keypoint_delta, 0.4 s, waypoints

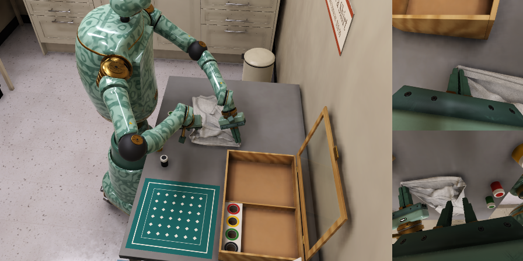R -29 1146 1119, 16 86 49, -99 15 6, 24. L 178 1231 1121, 30 86 -41, -92 37 10, 2. Base. Camera 1261, -1 72 69, 100 1 0

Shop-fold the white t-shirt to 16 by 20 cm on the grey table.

R502499533491522456493511475 L500500500504498499496502500
